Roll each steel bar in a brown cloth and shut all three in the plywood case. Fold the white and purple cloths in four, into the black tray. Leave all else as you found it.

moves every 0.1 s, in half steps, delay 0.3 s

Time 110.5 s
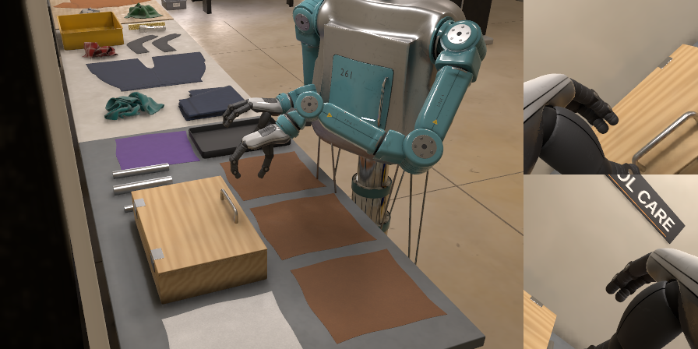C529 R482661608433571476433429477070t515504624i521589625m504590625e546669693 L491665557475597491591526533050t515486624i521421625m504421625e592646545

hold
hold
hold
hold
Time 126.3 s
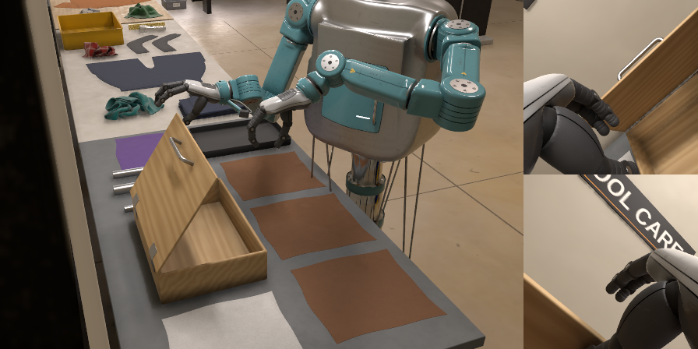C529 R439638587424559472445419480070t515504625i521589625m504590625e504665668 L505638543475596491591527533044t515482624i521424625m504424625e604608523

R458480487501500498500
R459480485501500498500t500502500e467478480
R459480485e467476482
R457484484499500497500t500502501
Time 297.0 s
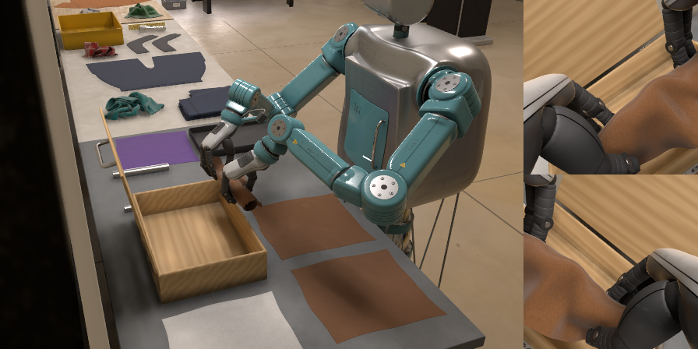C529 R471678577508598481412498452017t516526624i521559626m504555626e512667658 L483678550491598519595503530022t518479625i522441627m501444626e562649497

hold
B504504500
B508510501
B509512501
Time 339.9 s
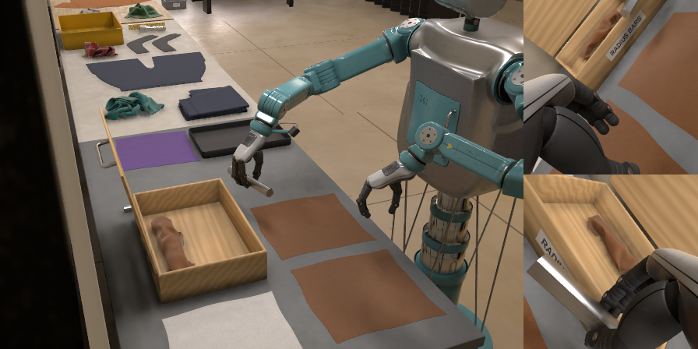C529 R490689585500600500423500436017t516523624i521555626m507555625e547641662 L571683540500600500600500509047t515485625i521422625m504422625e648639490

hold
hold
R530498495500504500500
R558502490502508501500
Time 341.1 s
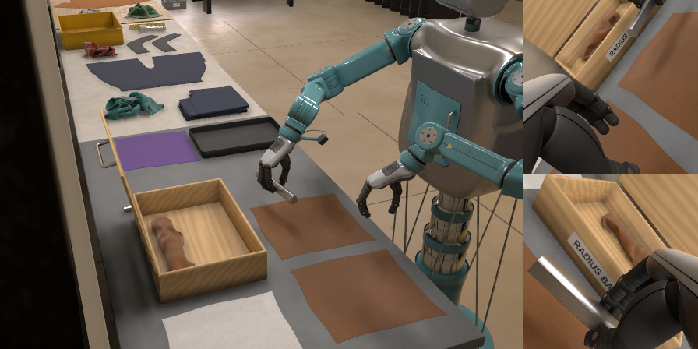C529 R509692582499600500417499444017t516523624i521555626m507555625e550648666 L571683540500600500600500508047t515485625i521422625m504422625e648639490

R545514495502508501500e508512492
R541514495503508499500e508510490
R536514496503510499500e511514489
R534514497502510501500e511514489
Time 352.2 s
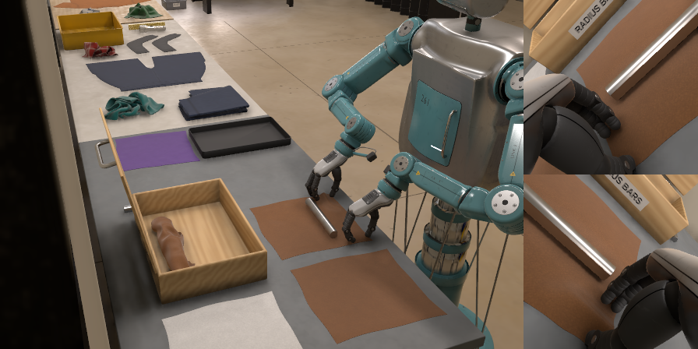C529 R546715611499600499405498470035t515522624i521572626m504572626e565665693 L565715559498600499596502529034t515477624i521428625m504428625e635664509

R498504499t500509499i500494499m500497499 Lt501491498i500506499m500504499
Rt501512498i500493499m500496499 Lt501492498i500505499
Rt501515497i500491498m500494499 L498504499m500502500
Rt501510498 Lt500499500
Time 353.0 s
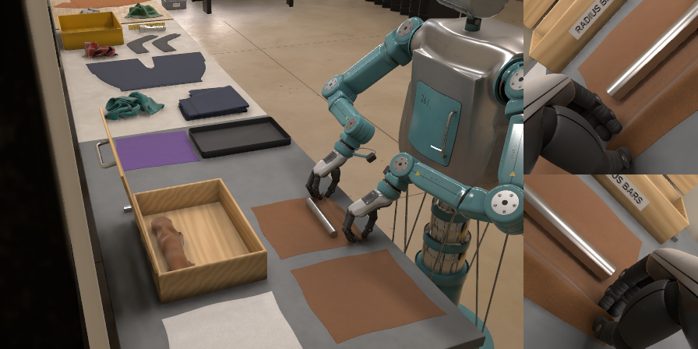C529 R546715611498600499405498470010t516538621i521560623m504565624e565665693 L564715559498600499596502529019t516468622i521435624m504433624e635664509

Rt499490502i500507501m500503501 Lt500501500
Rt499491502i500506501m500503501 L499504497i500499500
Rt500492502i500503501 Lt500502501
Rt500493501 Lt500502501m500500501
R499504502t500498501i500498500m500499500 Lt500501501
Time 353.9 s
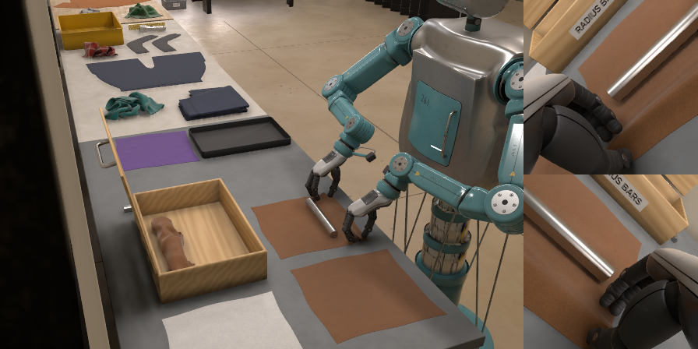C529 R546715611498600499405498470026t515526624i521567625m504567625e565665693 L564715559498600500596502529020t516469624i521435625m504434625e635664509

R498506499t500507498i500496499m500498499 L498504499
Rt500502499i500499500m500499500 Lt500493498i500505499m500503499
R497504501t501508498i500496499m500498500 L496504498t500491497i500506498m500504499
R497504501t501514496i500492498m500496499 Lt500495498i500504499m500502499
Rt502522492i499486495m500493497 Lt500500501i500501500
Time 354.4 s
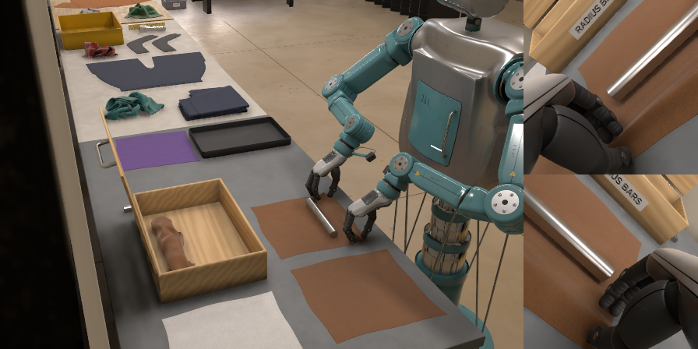C529 R546715611499600499405498470023t515528624i521565625m504566625e565665692 L564715559498600500596502529015t516466624i521437625m504436625e635664509

Rt502517494 Lt500503501i500499501m500499501
Rt501507498i500495498m500497499 Lt500504501i500498501
Ri500495499m500499501 Lt500502501i500500501m500500501
Rt501505499i500495499
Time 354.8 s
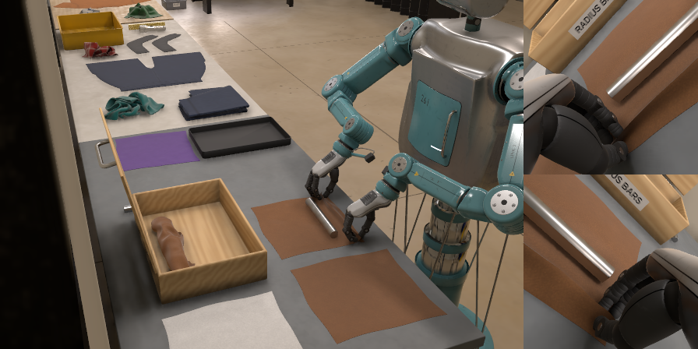C529 R545716611499600499405498470000t516543620i521556623m504560623e565665693 L563715559498600499596502529006t516461622i521441624m504439624e635664509

R498500499i500494498m500498500 Lt500498500i500501500m500501500
Rm500498500 L499504497t501493498i500505498m500503499
R498500499t500503499i500495499m500499500
R498500499t500501500i499496499m500500501 Lt500496499i500503499
Rt500500501i499497500m500501501 L500502500t500499500i500502500
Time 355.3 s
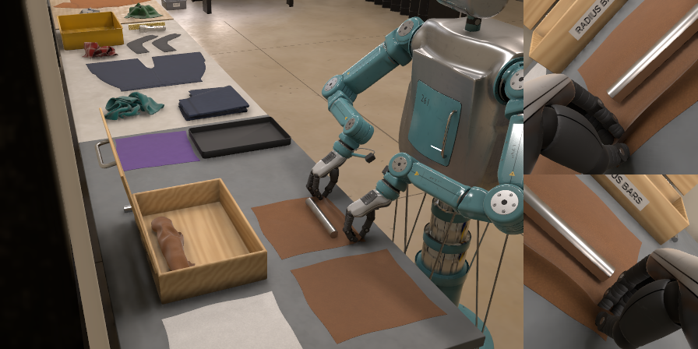C529 R545715611498600499405498470000t516544621i521557623m504558623e565665692 L564715559498600499596502529008t516463623i521441625m504439625e635664509

Rt500499501i500498500 Li500501500m500499500
Rt500498501i500499500 Lt499500500m500499501
Rt500497501m500501501 Lt500501500
Ri500501501 Lt500502501i500499501
Rt500497502 Lt500503501
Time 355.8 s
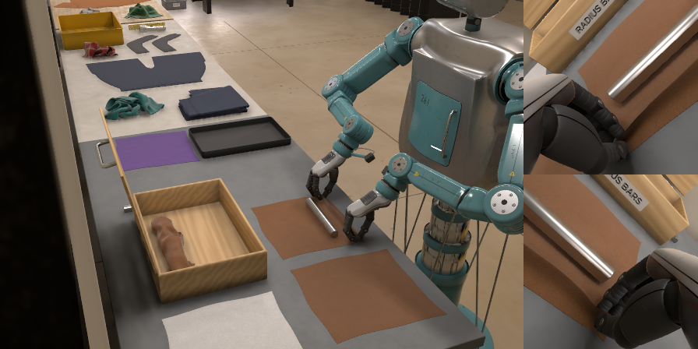C529 R545715611498600499405498470000t516542622i521556624m504558624e565665692 L563715559498600499596502529003t516460623i521443624m504442624e635664509

Rt500501500i500499500m500499500 Lt500498500i500501500
Rt501508497i500494498m500497499 Lt501491497i500506498m500503499
Rt501514494i500490496m500494498 Lt501486495i499509497m500505498
Rt501513495 Lt501487495i499509497
Li499509497m500503499
Lt501489496
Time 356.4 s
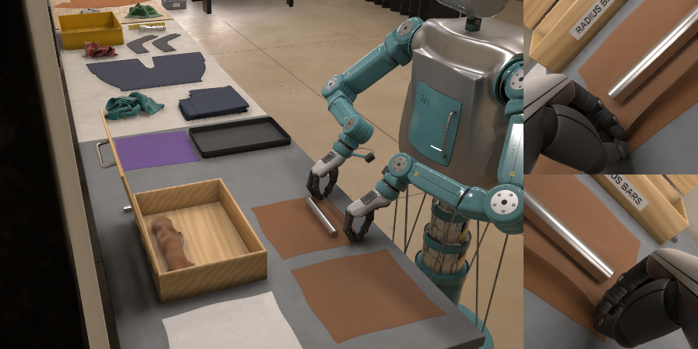C529 R545715611498600499405498470000t516542622i521555624m504556624e565665692 L563715559498600499596502529000t516458622i521443624m504444624e635664509

hold
Li500509497m500502500
Rt501512495 Lt501488495
R500500500 Li499510496
R499492497 L500494500m500502499
R495482496 L497484501
R493476495 L496478500m500502499
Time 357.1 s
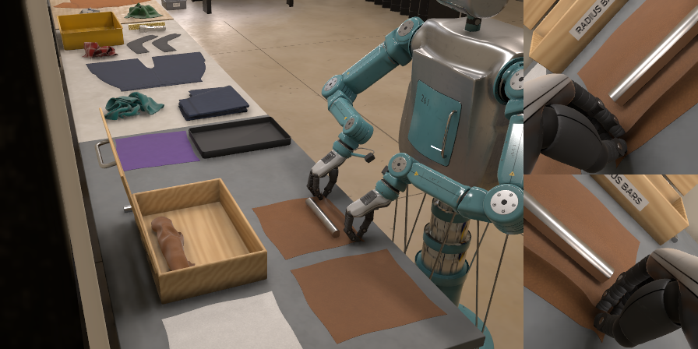C529 R545715611498600499405498470000t516542622i522555624m504554623e565665692 L563715559498600499596502529000t516457622i521444625m504446624e635664509

R493478495 L495478502
R492480494 L494480500
R491482496 L492482499
R491484496 L490482498
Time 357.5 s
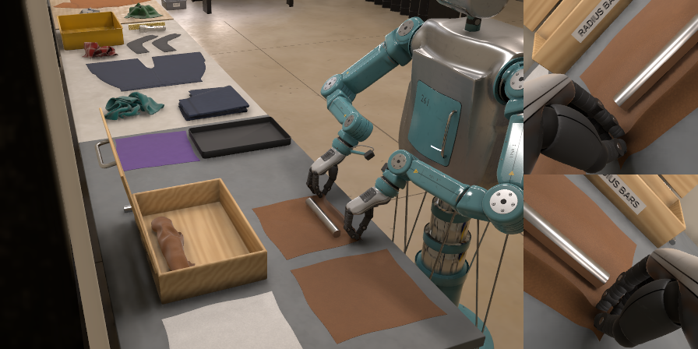C529 R544712610499600499405498470000t516543622i522555624m504554623e564664692 L563712559498600499596502529000t515457622i520444624m504446624e634663509

R489484495i499491496e487488495 L488484497
R487486495 L487486495
R485488494 L485488494
R483490493 L483490493
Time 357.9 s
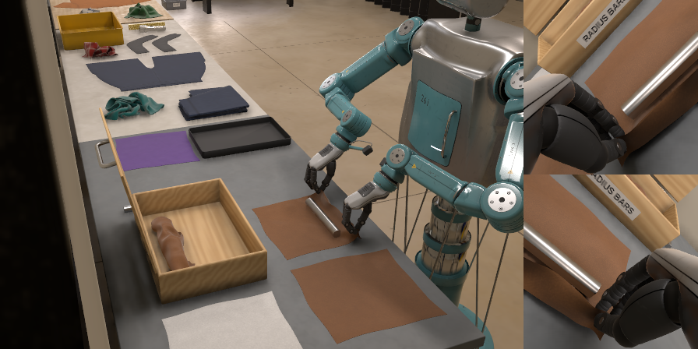C529 R542708609498600499405498470000t516543622i522555624m504554623e561662691 L561708558498600499596502529000t515457622i520444624m504446624e632662509

R483492495 L483492493
R483496495 L483496493
R483500493 L481500494
R482502492 L481502494
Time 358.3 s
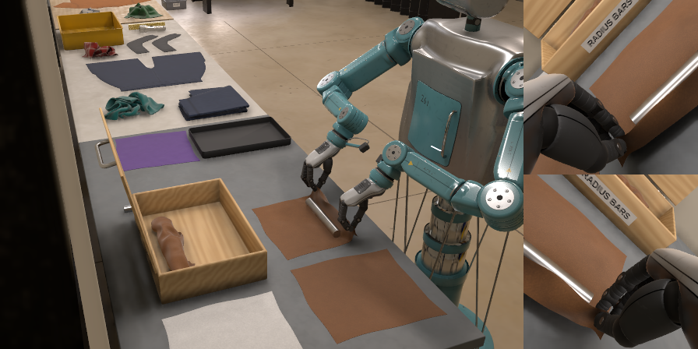C529 R539706608499600499405498470000t516543622i522555624m504554623e560661690 L558706557498600499596502529000t515457622i520444624m504446624e630661508

R479502493 L482502492e490492498
R479502493 L482502492
R482502492 L482502492
R483502493 L481502494
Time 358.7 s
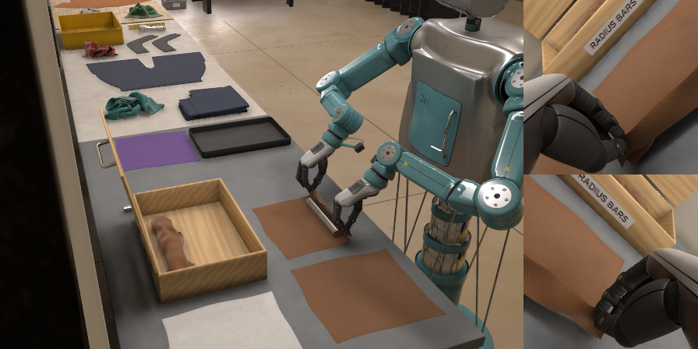C529 R536705607499600499405498470000t516543622i522555624m504554623e559660688 L554705556499600499596502529000t515457622i520444624m504446623e628660509

R483504495 L482504492
R483506495 L483506493
R483508493 L484506496
R485508494 L484508496
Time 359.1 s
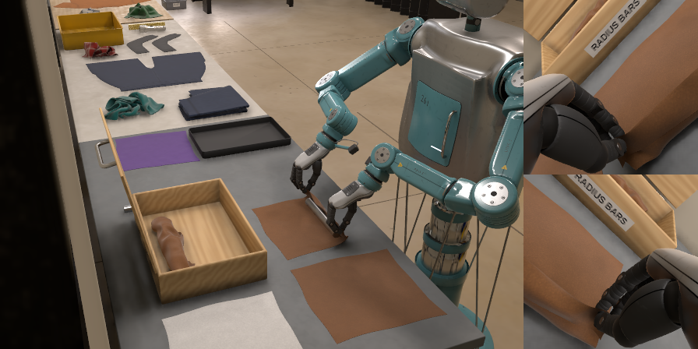C529 R532706605499600499405498470000t516543622i522555624m504554623e558660687 L550706554499600499596502529000t515457622i520444624m504446623e626659509

R487508495 L485508494
R490506498 L491506496
R496502498
hold
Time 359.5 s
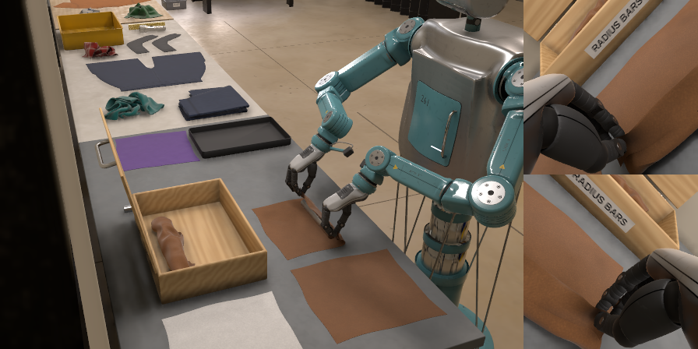C529 R528707604499600499405498470000t516543622i522555624m504554623e558660685 L547707553499600499596502529000t515457622i520444624m504446623e625659510

hold
hold
hold
hold
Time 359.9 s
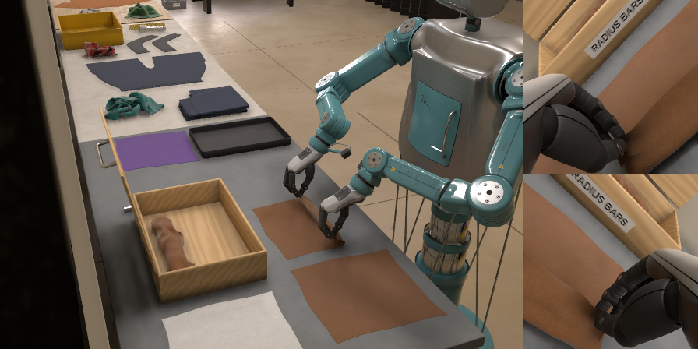C529 R527708603498600499405498470000t516543622i522555624m504554623e558660685 L545708553498600499596502529000t515457622i520444624m504446623e624659510

hold
Rt500508497i499493498m501500500 L500502500t501492497i500508497m500501499
R498502499t500507498i499494498 L498502499t501493498i500507498m501500500
R496504498t500503499i499496499m500502501 L496504498t501497499i500505499m500499501
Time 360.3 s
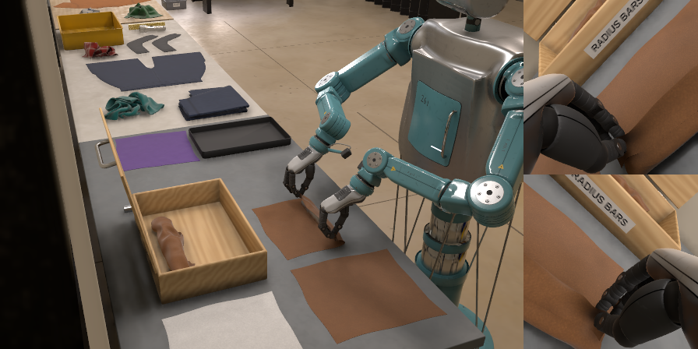C529 R527708603498600499405498470000t516543622i522555624m504554623e558660685 L545708553498600499596502529000t515457622i520444624m504446623e625659510

R496504498t499497501i499501500m500504501 L494504498t500504501i501500500m500496501
R494504498t499490502i500506501m499508502 L494502498t500511502i501494501m500492502
R493504497t499491502i500505501m500504501 L494502500t500509502i501496501m500495501
R493502497t500489501i500509501m500507501 L492504499t500511501i500492500m500493500
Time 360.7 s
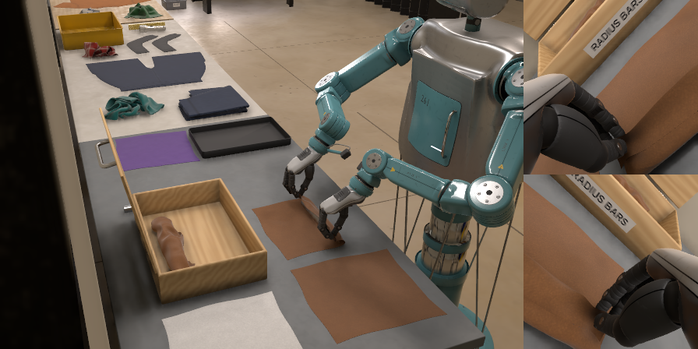C529 R526709603498600499405498470000t516542623i521556625m504556624e558660685 L545709552499600499596502529000t515458623i521444625m504445624e624660511

R490504498500498500500t500497500i500502500m500501500 L491504496500498500500t500503500i500498500m500498500
R488504497t500493500i500506500m500506500 L489504495500496500500t500507500i500493500m500494500
R486504496500498500500t500498500i500501500m500501500 L486504496t500502500i500498500m500498500
R483504495500498500500t500493500i500506500m500507500 L484506496500496500500t500507500i500493500m500493500
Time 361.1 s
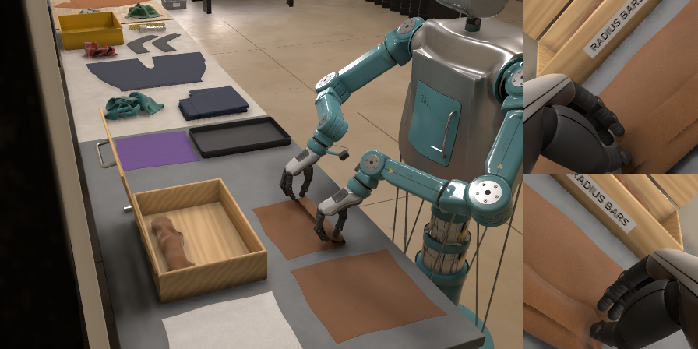C529 R525709603499600499405498470016t515531624i521563626m504562625e558660684 L543709552499600499596502529016t515469624i521438625m504438625e624660511

R481504494t500498500i500501500m500502500e492492494 L483506495t500502500i500498500m500498500
R479504493500498500500t500494500i500507500m500507500 L481504494500496500500t500507500i500493500m500493500
R479504493500496500500t500499500i500502500m500501500 L479500493t500502500i500498500m500498500
R475500492499496502500t500493500i500507500m500506500 L475500492500496500500t500507500i500494500m500493500
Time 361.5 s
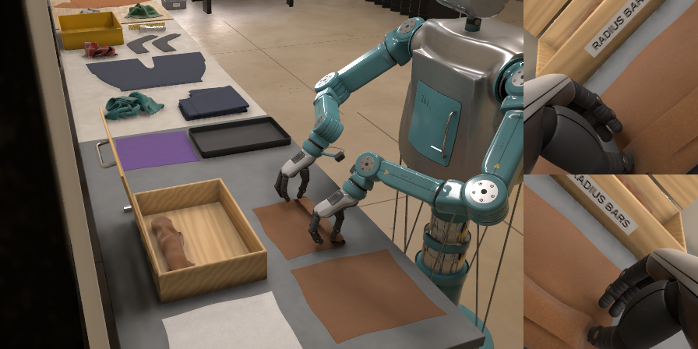C529 R522710602499600499405499468026t515526624i521567626m504567625e557659683 L541710551499600499595501532027t515474624i521432625m504432625e622660512

R472498490499496502500t500498500i500501500m500501500 L472500490499496502500t500502500i500498500m500498500
R469500491500496500500t500493500i500506500m500507500 L471500492499496502500t500507500i500494500m500494500
R469500491500496500500t500494500i500505500m500506500 L470500489500496500500e481490509
R471500492500496500500 L472500490500496500500e481488509
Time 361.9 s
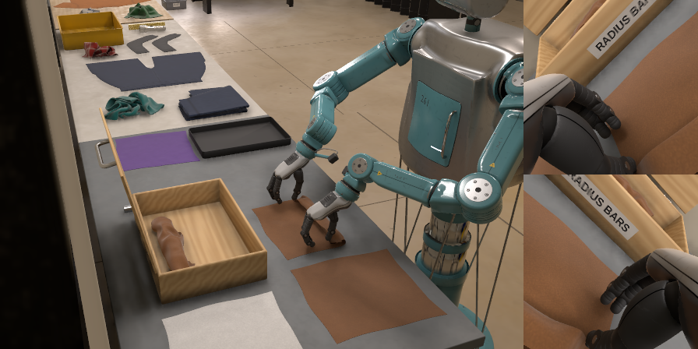C529 R516711600498600499406498465037t515521624i521573626m504572625e556658681 L535711549499600499594502534039t515480624i521426625m504426625e619660515

R472498490 L473498491500496500500
R473498491500498500500 L476498490500496500500
R475496492500498500500 L476496490502496501500
R477496493499496502500 L478496491500496500500
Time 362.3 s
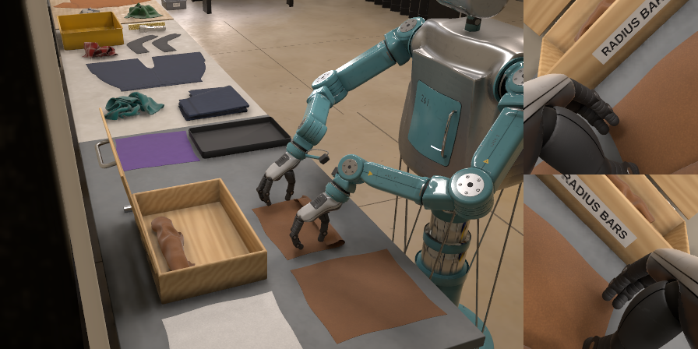C529 R510711598499600500407499463047t514516624i521578626m504578625e555656678 L529711547499600499593501537047t515484624i521422625m504422625e615658517

R477496493 L478496491499496502500
R477496493500498500500 L479494493
R479494493 L482494492500498500500
R489496495500498500500 L487496495500498500500
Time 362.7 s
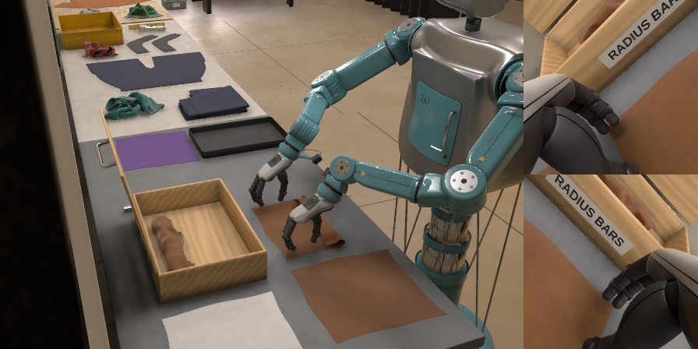C529 R505710596498600499408498461048t514515624i521578626m504578625e554655675 L524710545499600499592501540048t515484624i521422625m504422625e612657519

R496498498
hold
hold
hold
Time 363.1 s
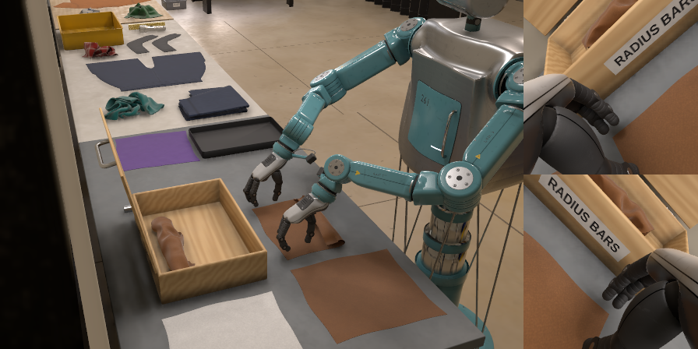C529 R502709595499600500408498460048t514515624i521578626m504578625e553653673 L521709544499600499591502541048t515484624i521422625m504422625e610656520

R500510500 L503510499500498500500
R500518500 L503518499
R498522499500502500500 L500520500500498500500
R497518501 L500518500500498500500
R497514501 L500516500500498500500
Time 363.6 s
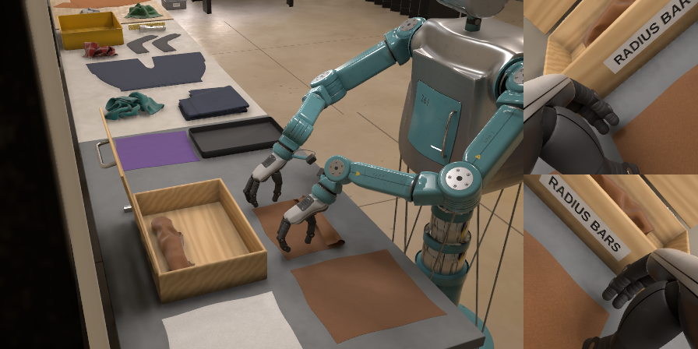C529 R502710595498600499408498460048t514515624i521578626m504578625e553653673 L521710544498600499591502542048t515484624i521422625m504422625e610656521

R500512500 L500512500500498500500
R500510500 L500510500500498500500
R500508500 L500508500
R500506500
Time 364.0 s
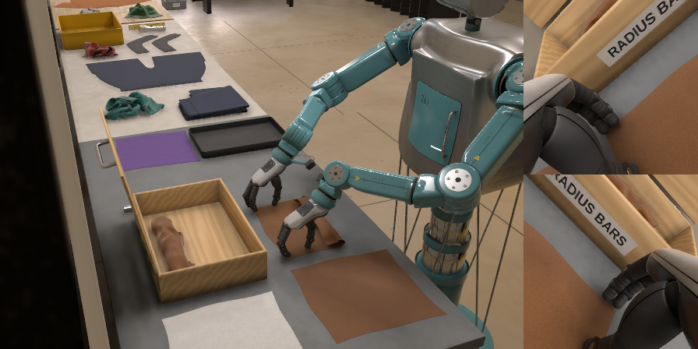C529 R501714595498600499408498461048t514515624i521578626m504578625e554655672 L521714544498600499590502543048t515484624i521422625m504422625e610658522

Rt501500500
hold
R500504500
hold
Rt501503500i500497500m500499500 Lt501499500i500501500m500501500
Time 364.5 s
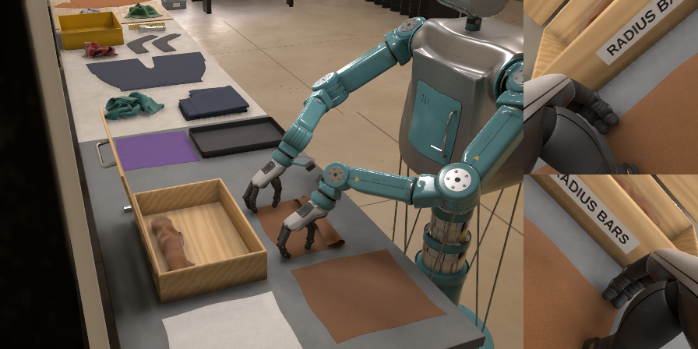C529 R501715595499600499408498461048t515515624i521578626m504578625e554655671 L521715544499600500590501544048t515485624i521422625m504422625e610658523

R502504501t501507499i500495499m500497499 L502506501t501498500
Rt501510499i500494499
Rt500499500i500502500m500499500
Rt500496501 Lt501498501
Rt500496501i500502500m500499500 Lt501497500i500502500m500501500
Rt500497501m500499500 L502506501t501490499i499506499m500503499
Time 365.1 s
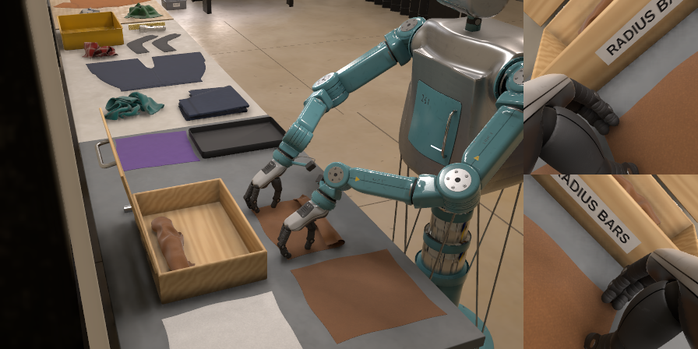C529 R502715595499600499408498461038t515521624i521573625m504576625e554656672 L521715544499600500590501544046t515484624i521423625m504423625e610658523

R502504501i500499500 Lt502484497i499511498m500506499
Lt501485497
Lt501493499m500504500
Lt500499500i500501500
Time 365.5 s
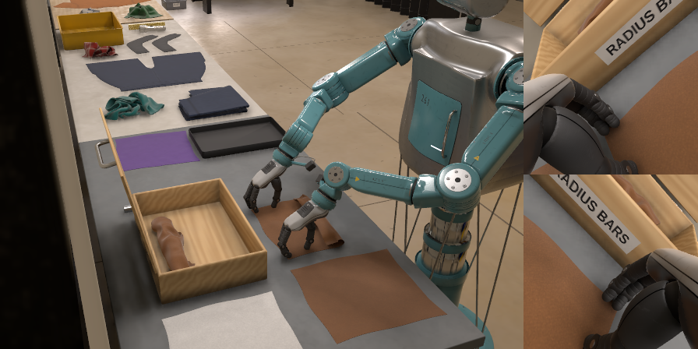C529 R501715595498600499408498461042t515519624i521575625m504575625e554655672 L522715544499600500590501544039t515479624i521427625m504425625e610658523

Lt499503501i500499501
Rt501500500i500498500m500498500 Lt499503501
Rt500504500m500499500 L503504499t499504502i501498501m500500501
Rt500501500i500499500m500499500 Lt499507502i501495501m500498501
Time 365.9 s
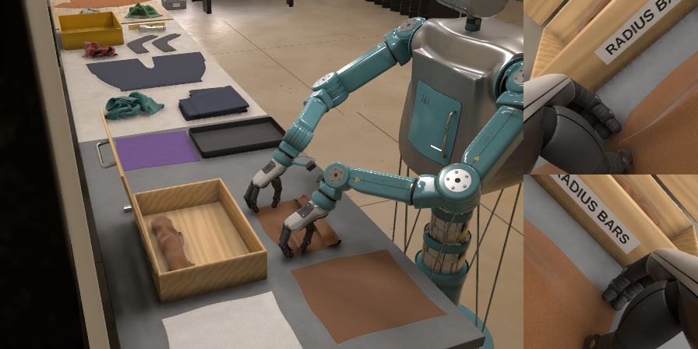C529 R502715595498600499408498461042t515519624i521575625m504575625e554656672 L522715544498600499590502544024t516470622i520433624m504430624e610658523

R502504501 Lt499508502i500494501m500497501
Lt500509501m500497500
L502506501t500508501i500497500
Lt500508500
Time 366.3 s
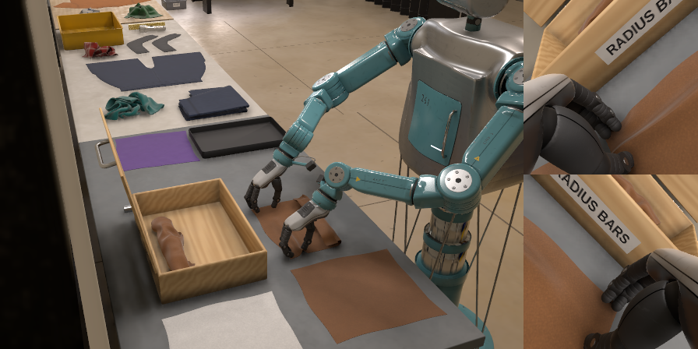C529 R502715595499600499408498461039t515520624i521574625m504574625e554656672 L522715544498600499590502544030t515474624i521429625m504428625e610658522

Lt500507500
Rt500501500i500499500m500498500 Lt500504500i500501500m500501500
Rt501504500i500498500m500499500 Lt501497500i500502500
R501504503t500501500m500499500 Lt501490499i500505499m500502499
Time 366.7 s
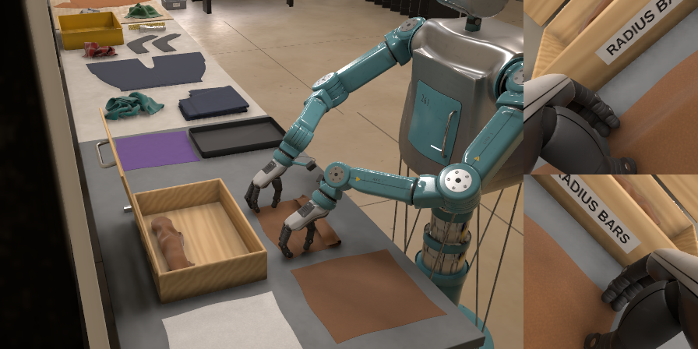C529 R502715595499600499408498461039t515520624i521574625m504574625e554656672 L522715544498600500590502544038t515480624i521426625m504426625e610658522

Rt501504500i500498500m500499500 L502506501t501484497i500508498m500504499
Rt500499500i500500501 Lt501484497i500508498m500504499
Rt500499500i500501500 Lt501492499i500504500
Lt500500501i500500501
